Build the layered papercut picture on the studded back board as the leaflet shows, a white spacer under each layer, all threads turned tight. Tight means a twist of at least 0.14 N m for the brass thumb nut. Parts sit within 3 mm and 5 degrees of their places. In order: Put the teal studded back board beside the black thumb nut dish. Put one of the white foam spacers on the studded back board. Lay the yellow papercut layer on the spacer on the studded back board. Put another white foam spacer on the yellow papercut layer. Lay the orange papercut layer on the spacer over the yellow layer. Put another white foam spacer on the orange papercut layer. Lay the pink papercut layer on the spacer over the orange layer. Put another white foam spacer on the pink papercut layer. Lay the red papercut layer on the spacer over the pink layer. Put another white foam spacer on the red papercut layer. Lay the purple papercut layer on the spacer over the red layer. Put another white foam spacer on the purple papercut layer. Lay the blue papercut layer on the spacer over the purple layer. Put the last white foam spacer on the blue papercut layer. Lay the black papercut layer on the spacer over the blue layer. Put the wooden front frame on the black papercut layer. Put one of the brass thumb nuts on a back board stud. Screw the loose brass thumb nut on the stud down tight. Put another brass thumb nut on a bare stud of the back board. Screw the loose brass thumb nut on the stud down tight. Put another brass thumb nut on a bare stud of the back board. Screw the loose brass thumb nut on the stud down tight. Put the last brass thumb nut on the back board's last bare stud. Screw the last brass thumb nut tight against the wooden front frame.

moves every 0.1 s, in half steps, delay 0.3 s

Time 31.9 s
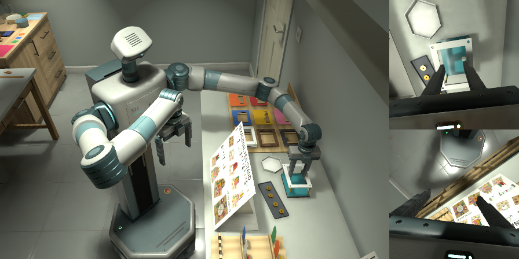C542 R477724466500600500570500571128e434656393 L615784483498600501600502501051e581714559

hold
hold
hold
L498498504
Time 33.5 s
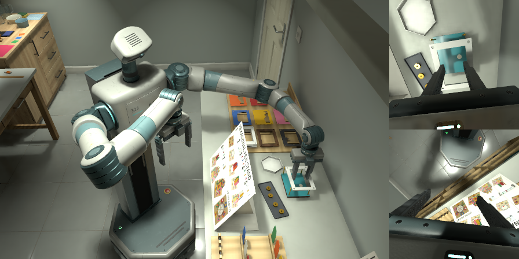C542 R477724467500600500570500571128e434656393 L616785484500600500600500502051e581715562

L494500513
L494500513e502494506
L495500511
L496498508
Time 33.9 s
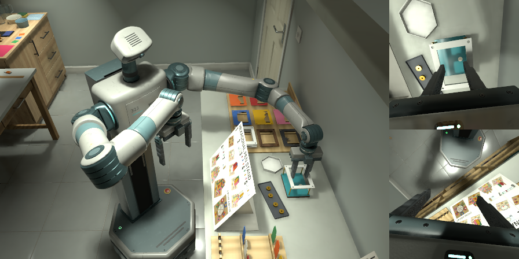C542 R477724467500600500570500571128e434656393 L616785486500600500600500502051e581715564

L496500505
L497502502
L497506502
L497510502
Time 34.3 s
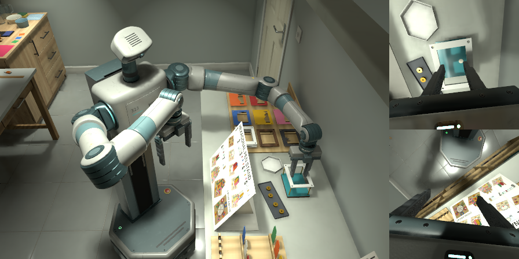C542 R477724467500600500570500571128e434656393 L615785488500600500600500502051e581714566

L497512502
L497512499
L497512499
L498514501
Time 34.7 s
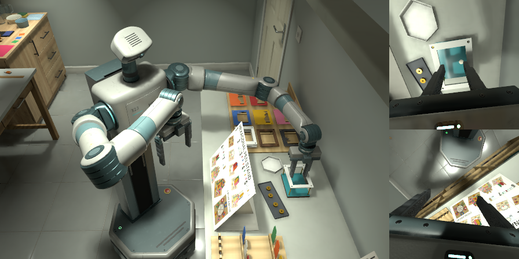C542 R477724467500600500570500571128e434656393 L615787488500600500600500502051e581715567

L498516501
L498516501
L498516501
L497494499500500500500
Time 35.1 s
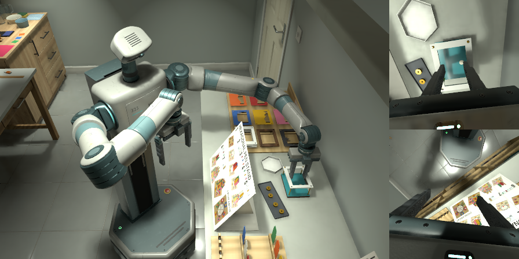C542 R476724467500600500570500571128e434656393 L615789488500600499600500502050e581716567

hold
hold
hold
hold
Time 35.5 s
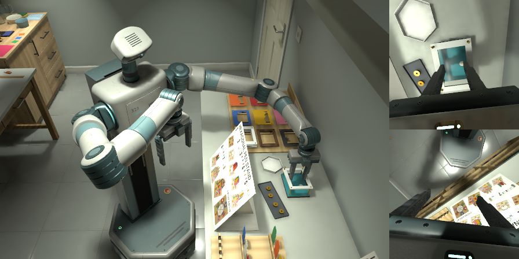C542 R477724466500600500570500571128e434656393 L615790488500600499600500502051e581717566

hold
L498498501502500499500
L498498501504500499500
L498500501506500498500
L497500499507500500500
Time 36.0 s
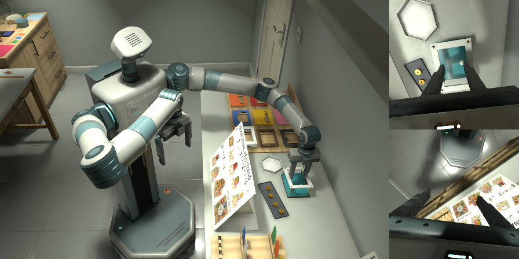C542 R477724467500600500570500571128e434656393 L615789488500600499600500502051e581716567

L497502499507500500500
L497500499507500500500
L497500502506500498500
L497500502506500498500
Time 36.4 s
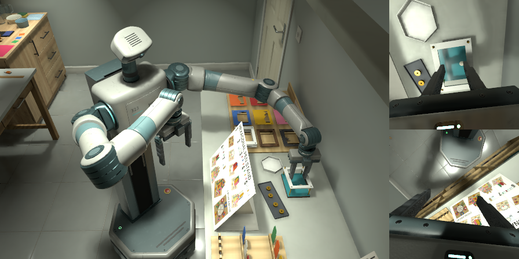C542 R477724467500600500570500571128e434656393 L616790488500600503600500502051e581716564

L497500502506500498500
L497500499507500500500
L497500499507500500500
L497500499507500500500
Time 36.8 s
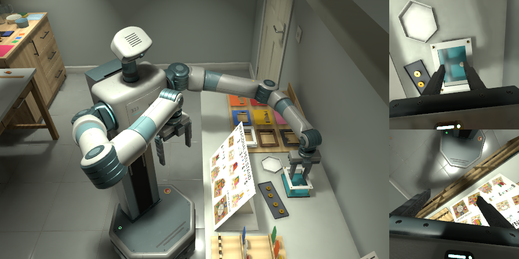C542 R477724467500600500570500571128e434656393 L615790489500600507600500502051e581716562

L498500501507500500500
L497500499507500500500
L497500499
L497500499504500499500
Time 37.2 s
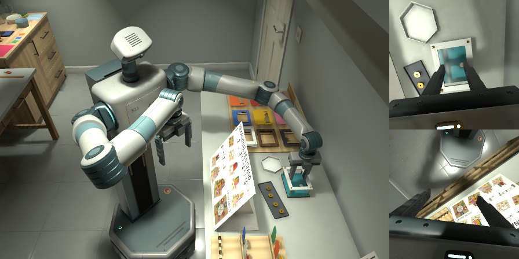C542 R477724466500600500570500571128e434656393 L615791489500599510600500502051e580716560

hold
hold
hold
L496500501
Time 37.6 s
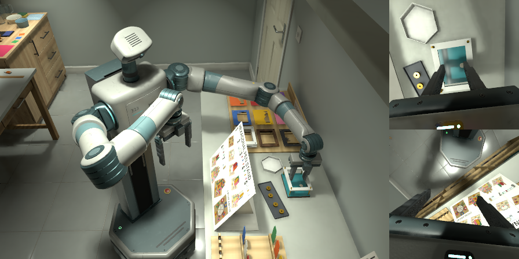C542 R477724466500600500570500571128e434656393 L616791488500599513600500502051e580716557

L496504501
L496510501
L498510501
L498510501
L497510499
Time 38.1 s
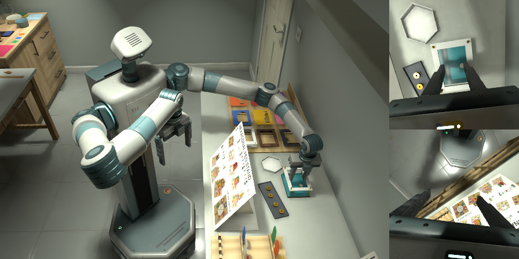C542 R477724467500600500570500571128e434656393 L615792488500599514600500502051e580716556

L497510499
L497512499
L497512499
L497512499
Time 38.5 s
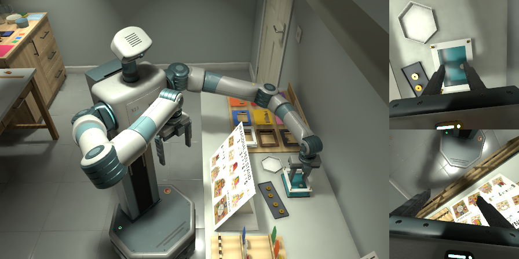C542 R477724467500600500570500571128e434656393 L616794489500599514600500502051e580717556

L497510499
L497510502
L497510502
L497510502
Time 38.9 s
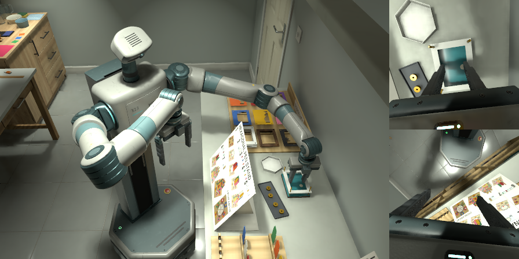C542 R477724467500600500570500571128e434656393 L616797488500599514600500502051e579719556

L497510499
L497510499
L497510499
L497510499
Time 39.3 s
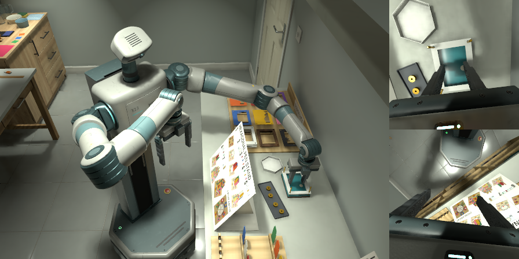C542 R477724467500600500570500571128e434656393 L615799489500599514600500502051e579720556

L497508499
hold
hold
hold
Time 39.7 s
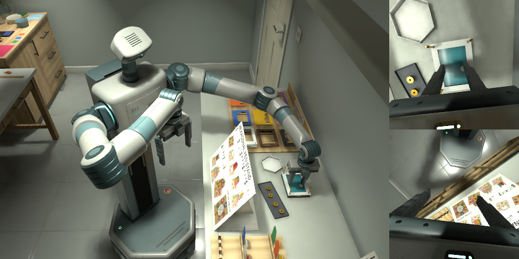C542 R477724467500600500570500571128e434656393 L616801488500599514600500502051e579721555

L497498502500500500492
hold
hold
hold
L497496499
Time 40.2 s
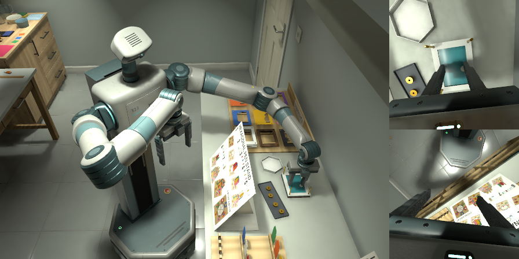C542 R477724467500600500570500571128e434656393 L616801488500599514600500502043e579721555

L497484499
L497462499
L497430499
L497398502500500500540e511450505
L493396526499500498540
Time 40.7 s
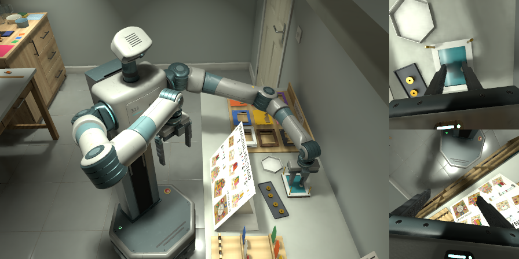C542 R477724467500600500570500571128e434656393 L615801489500599514600500502043e579721555

L487418564497500499540
L481454603497500499540
L481482627497500502500
L477500637497500502500
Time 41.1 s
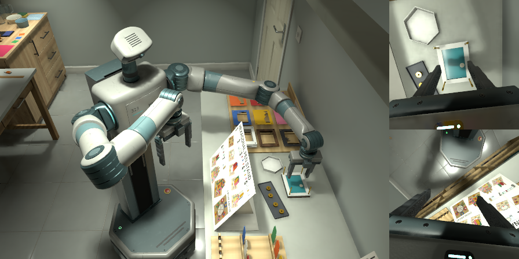C542 R476724466500600500570500571128e434656393 L615785492501599513600499502083e581713562

L477506640497500502500
L474508639
L476506638497500502500
L476508638496500501500e464478627
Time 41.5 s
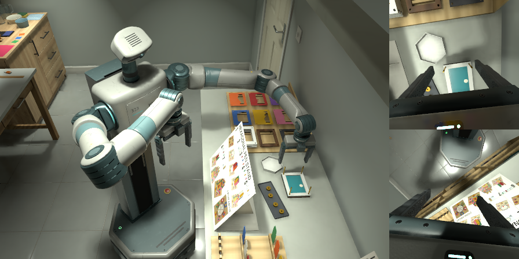C542 R477724467500600500570500571128e434656393 L612783513501599511600499502113e580712585

L476508638496500501500
L476508638496500501500
L476508638
L476506638497500502500
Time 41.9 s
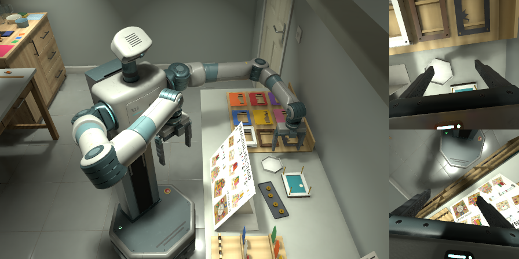C542 R477724467500600500570500571128e434656393 L609784533501600509600499501113e576710603

L476506638497500502500
L476506638496502501500
L476506638496502501500
L476508638496500501500
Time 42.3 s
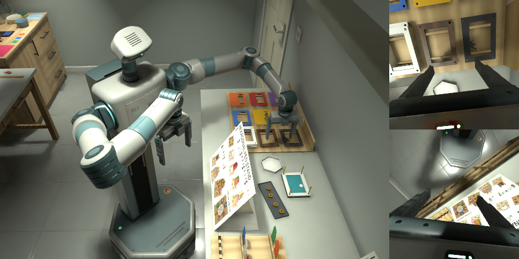C542 R477724467500600500570500571128e434656393 L605786559500600506600500501113e564703628

L477508637496500501500
L477510637496500501500
L477510637e424458567
L476514635497500499500
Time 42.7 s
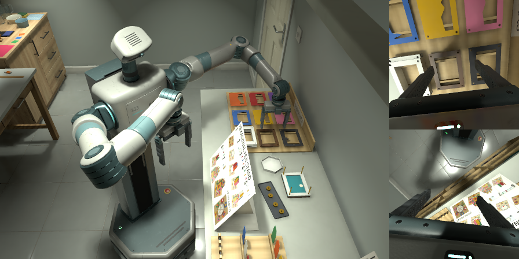C542 R477724467500600500570500571128e434656393 L601788582500600503600500501113e551695644

L479520631496500501500
L481530610
L485536579497500499500
L491532544
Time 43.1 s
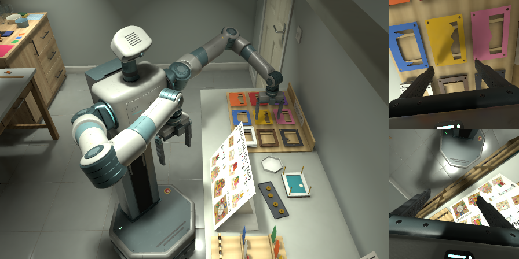C542 R477724467500600500570500571128e434656393 L598791605500600501600500500113e539688654

hold
hold
hold
L497498499
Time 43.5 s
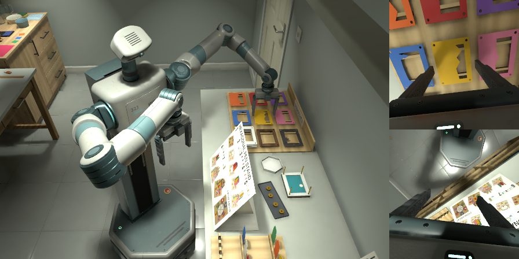C542 R477724467500600500570500571128e434656393 L596796615500600500600500500113e535686656

L494506499
L494514499
L496520498
L497520499
L497514499
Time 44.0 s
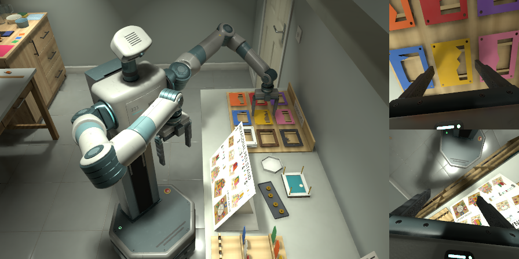C542 R477724467500600500570500571128e434656393 L596797615500600500600500501113e535686656

L496506501502500499500
hold
hold
hold
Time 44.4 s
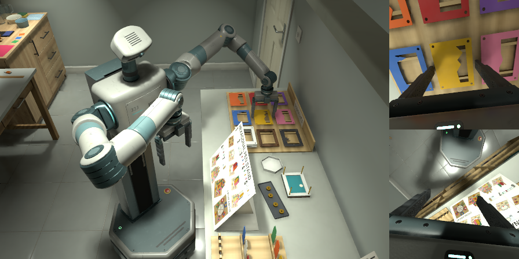C542 R477724467500600500570500571128e434656393 L596801615500600500600500501113e537687655

hold
L498498501500500500488
hold
hold
L497496499
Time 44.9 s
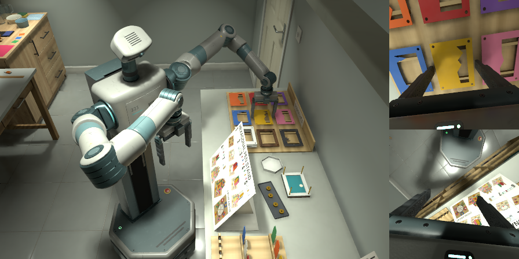C542 R477724467500600500570500571128e434656393 L596801615500600500600500500113e537687655

L497488499
L497474499500500500496
L497462499
L497454499
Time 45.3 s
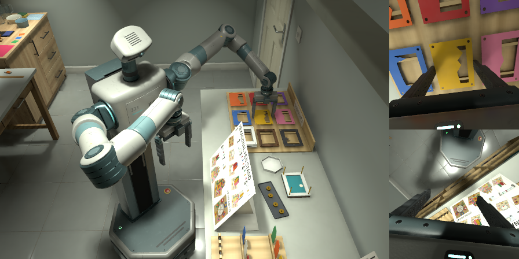C542 R477724467500600500570500571128e434656393 L596801615500600500600500500104e537687655

L497460499
hold
hold
hold
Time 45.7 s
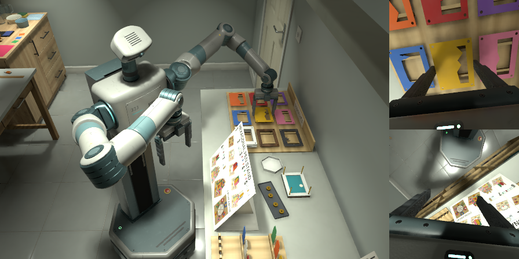C542 R477724467500600500570500571128e434656393 L596795615500600500600500501104e535685656

hold
L502492477
L504486452
L510480412
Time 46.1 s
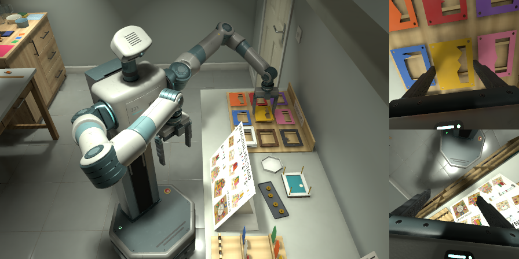C542 R477724467500600500570500571128e434656393 L596793615500600500600500500104e534685657

L515478385e552538466
L518480364
L520480355
L519484354
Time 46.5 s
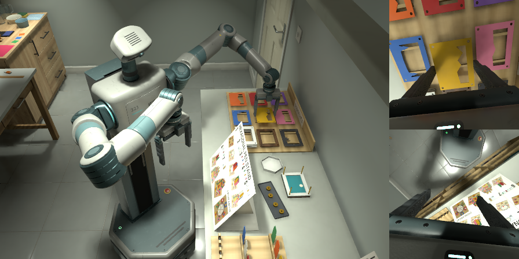C542 R476724467500600500570500571128e434656393 L597791604500600501600500501104e539688654

L518484352
L518486352
L518486352
L519486354499500498500
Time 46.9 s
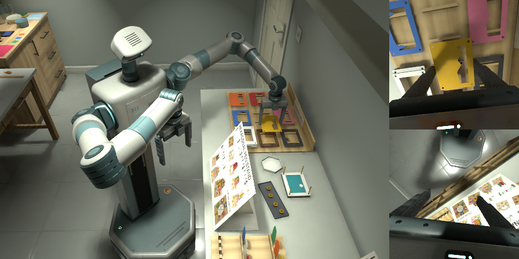C542 R477724467500600500570500571128e434656393 L601789583500600501600500500104e548694647

L519486354
L519486354
L519486354499498498500e566534378
L519488354e559530375
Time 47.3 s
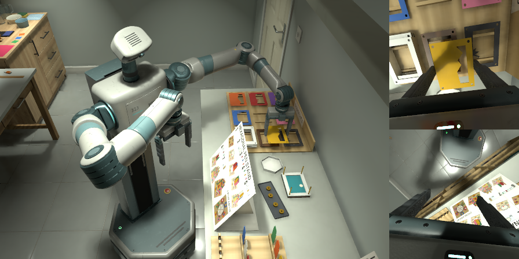C542 R477724467500600500570500571128e434656393 L605787555500600500600500501104e564703628

L520488353e555524366
L518490352
L518490352
L518490352
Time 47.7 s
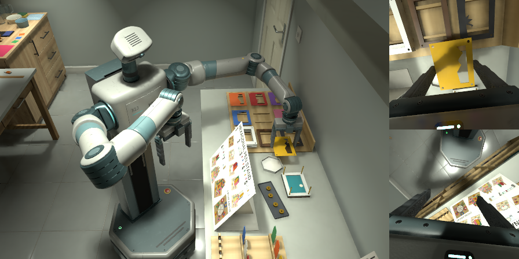C542 R477724467500600500570500571128e434656393 L609785531500600500600500501104e574709608

L519490354
L518494356
L517500362
L512504384e503506374
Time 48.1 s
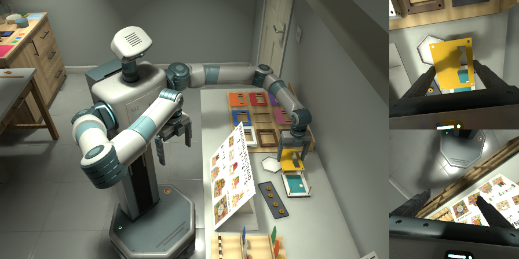C542 R477724466500600500570500571128e434656393 L612784506500600500600500501104e580712585

L510506412499500498500e499504400
L505504449e498500442
hold
hold
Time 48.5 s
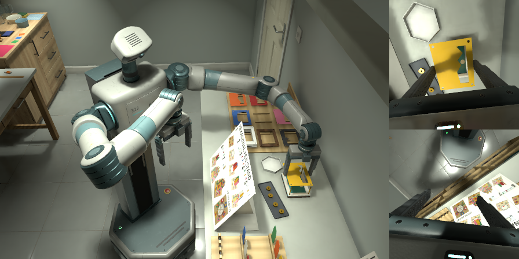C542 R477724466500600500570500571128e434656393 L615785485500600500600500501104e581713564

hold
hold
hold
L497498502
